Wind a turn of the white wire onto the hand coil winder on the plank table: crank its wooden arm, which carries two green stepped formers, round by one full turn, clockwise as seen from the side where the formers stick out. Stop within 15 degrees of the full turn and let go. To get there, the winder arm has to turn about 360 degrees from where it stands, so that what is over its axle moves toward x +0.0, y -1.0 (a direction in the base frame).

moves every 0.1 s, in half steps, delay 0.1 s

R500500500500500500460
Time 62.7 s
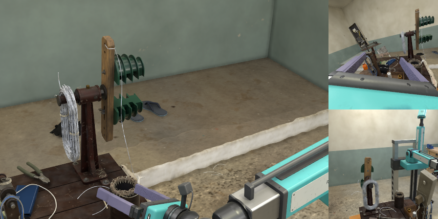C528 R477709529425507566563539567128e550702498

R498498508499500498460
R497496520497498495460
R491490541492496490500
R487484565490494485500
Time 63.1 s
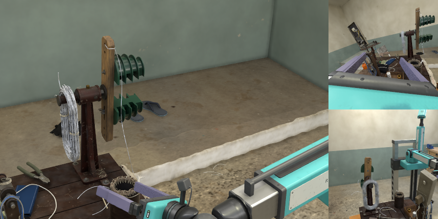C528 R477708532425510565563538567127e550700499

R484480585485492479460
R483478597483490477460
R484476601483490477460
R486476602483488477460
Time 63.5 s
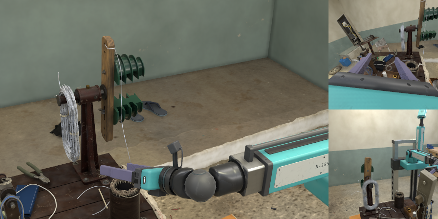C528 R474704550424528559565536567088e550687517

R486474602483488477460
R488474602483490477460
R488476602485490478460
R490476603485490479470
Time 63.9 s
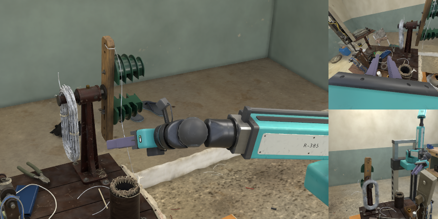C528 R471699572426547548565534568020e547672541

R491474603484490481500
R491474603486490482500
R492474601488490484500
R492474601487490486500
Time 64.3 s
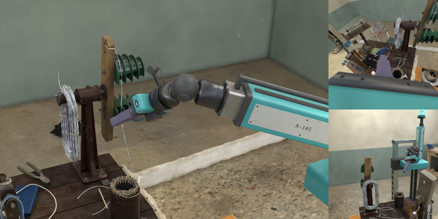C528 R469693593430562537565532569000e543659565

R493472604489492487500
R493472606490494489500
R491472603490494491500
R491472603492494492500
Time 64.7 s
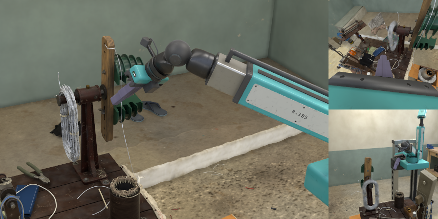C528 R468688615434570527563533570000e538648589

R489470605491496494500
R487468604493498496500
R486470600493498496500
R486472592495498497500
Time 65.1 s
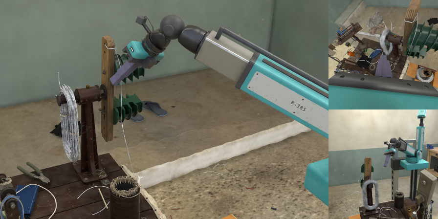C528 R466681637436574520563535570000e533640612

R487478573496500499500
R492486547
R495492526500500500500
hold
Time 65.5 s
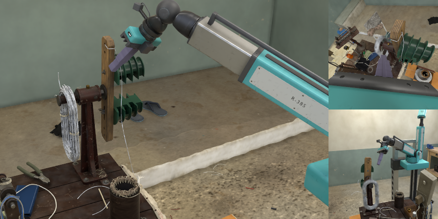C528 R464678650437576518563536569000e529634627

hold
hold
R495496511498502501500
R491492527
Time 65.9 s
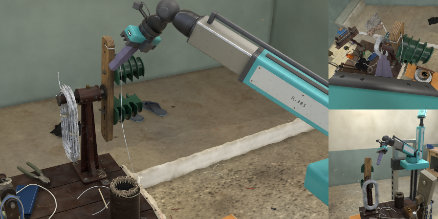C528 R464677651437576517562536569000e528634628

R488486546498500501500
R483482558496500501500
R478480558496502501500
R475482555496502501500
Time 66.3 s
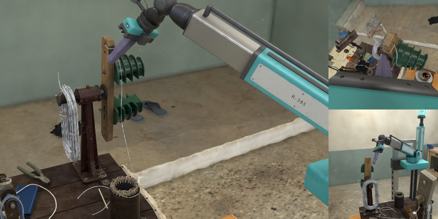C528 R461674661437576516563538568000e526631637

R469480564498504501500
R461480577496504501500
R456488588496506501500
R453500591496506501500
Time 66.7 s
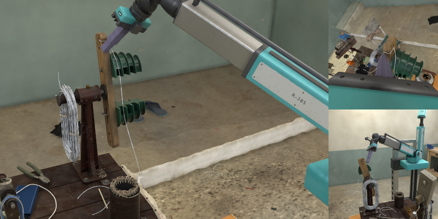C528 R454670675437576514564541565000e519627650

R454514589498506501500
R454524587498506501500
R457536584497506503500
R458546580497506503500
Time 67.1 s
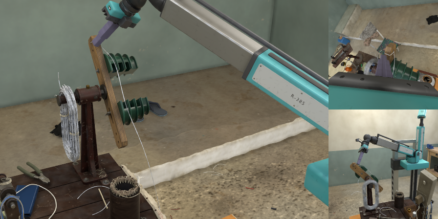C528 R445674694437576515566543561000e509628667

R462558575497508503500
R464564567499508504500
R470574560499506504500
R474580553499506504500
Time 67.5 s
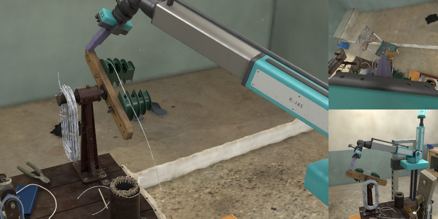C528 R437686709436575516568546557000e502638681

R479586542499506502500
R484586531499506502500
R488578522499504502500
R492564514499504502500
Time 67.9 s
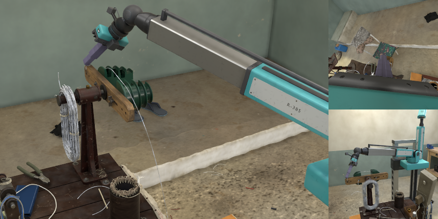C528 R433704717435574518569548554000e498654689

R496542507
R499526504
R499512502
hold
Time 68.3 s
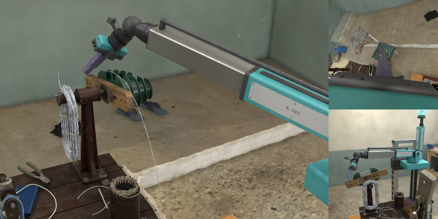C528 R432712719435573519570548553000e497663690

hold
hold
hold
hold
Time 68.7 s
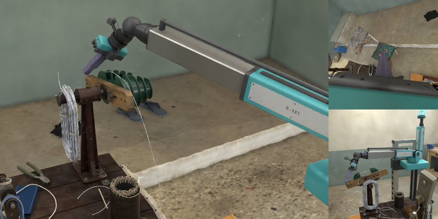C528 R432712719435573519570548553000e497664690

hold
hold
hold
hold
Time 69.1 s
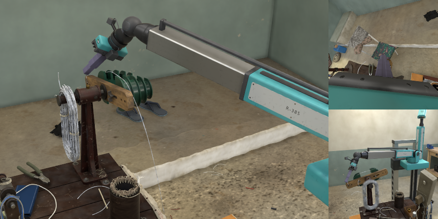C528 R432712719435573519570548553000e497664690

hold
hold
hold
hold
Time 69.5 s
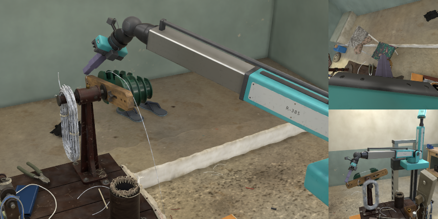C528 R432712719435573519570548553000e497664690

R508490494
R516480486501500498500
R534460474501498496500
R547446463503496495500
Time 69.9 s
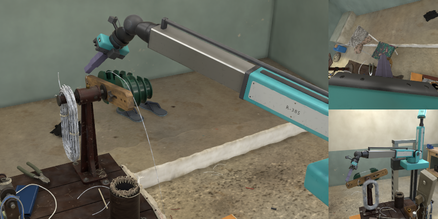C528 R435709717435574519570548553000e499662689

R560436452503496495500
R565434443504496493500
R569438435504496493500
R572446432503496495500
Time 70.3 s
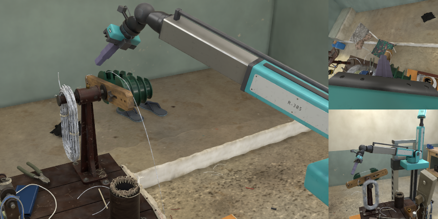C528 R447696706438576519570543556000e508650679

R573456426502496494500
R574464422502494494500
R573472418501494496500
R572478415501494498500
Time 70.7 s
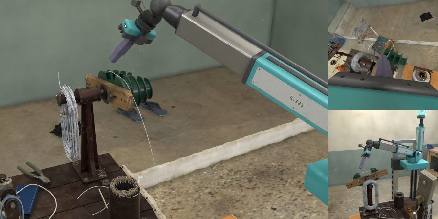C528 R462687691440578519570539560000e522641665

R570486413501496498500
R569494411501496498500
R565508410501494498500
R561522411500494500500
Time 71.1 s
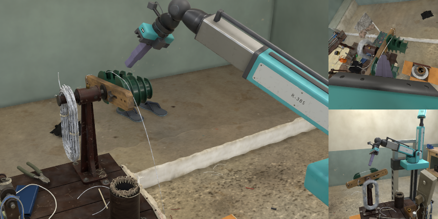C528 R477685672440578518568538562000e536639648

R552538412499494502500
R541554414499494502500
R527572422499494504500
R512586431498496506500
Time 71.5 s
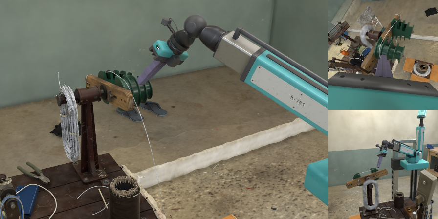C528 R487694654438577516565539565000e549647632

R499594442498496506500
R485596448498496506500
R472594456498496508500
R461584461498494508500
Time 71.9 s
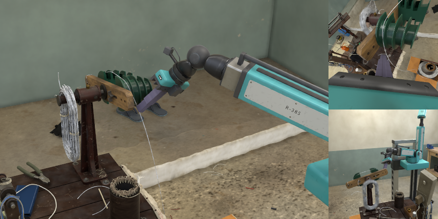C528 R486713642434574513561543566000e554664622

R457556468500494508500
R455526476500496506500
R463492484
R472466495500498500500
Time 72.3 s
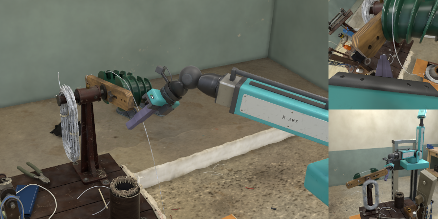C528 R477723636430571511557546568000e549677617

R483442502502498499500
R490426508503498497500
R490414516503498497500
R488406524501498496500
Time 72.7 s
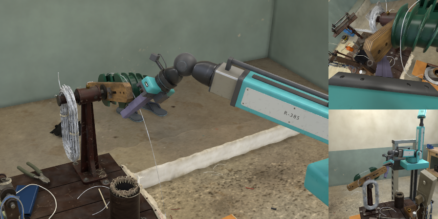C528 R474711637431572511557544570000e544668618

R483406533501500496500
R479410540501500496500
R475416549501500496500
R471420556501500496500
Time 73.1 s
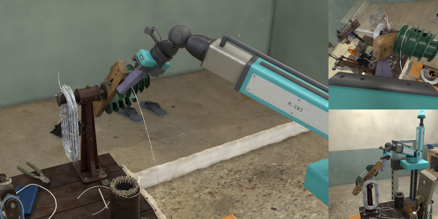C528 R470692644433574511558542570000e539650624

R467428562499502496500
R464436567497502495500
R460442574497504497500
R458452580499506498500
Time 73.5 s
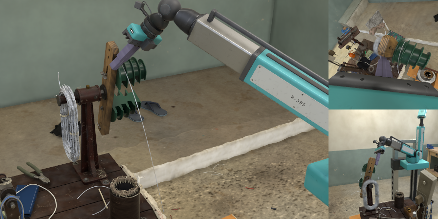C528 R463677657436576511560540569000e529635636

R457464586498506499500
R454476587498506499500
R453488591498508499500
R453500591498508501500
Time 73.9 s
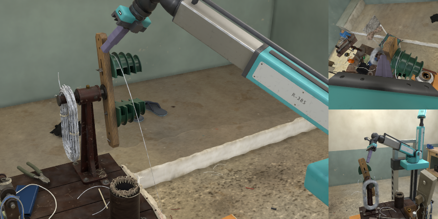C528 R454671675438577512563541566000e519626652

R454512589497508503500
R456524588497508503500
R457536586499508504500
R458546582499508504500
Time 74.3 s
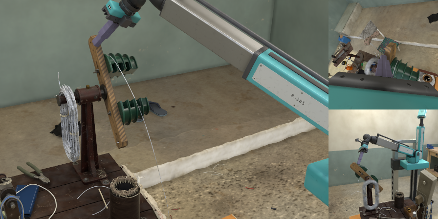C528 R445674693437577513566544561000e509627668

R461556577499508504500
R463566569499508504500
R467574562499508504500
R472582553499506504500
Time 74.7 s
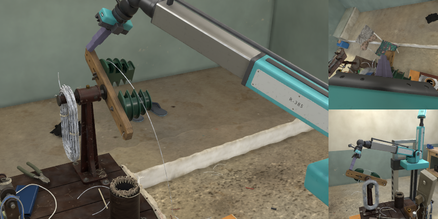C528 R437686709436575516568546557000e502638682

R479586542499506504500
R483588533501506502500
R488578522501506502500
R492566514
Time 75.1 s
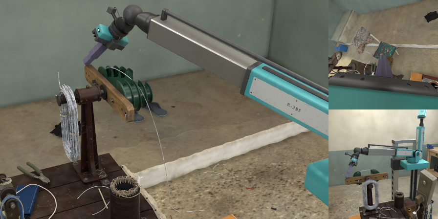C528 R433704717435574518569548554000e498654689

R496544509
R498528506500502500500
R499512502
hold
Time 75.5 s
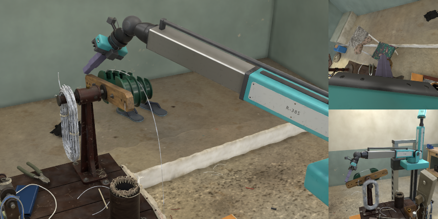C528 R432712719435573519570548553000e497663690

hold
hold
hold
hold
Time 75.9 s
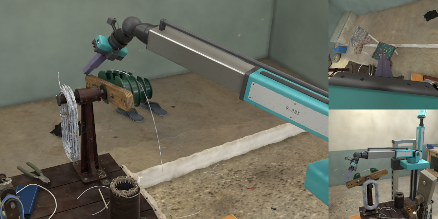C528 R432712719435573519570548553000e497664690

hold
hold
hold
hold
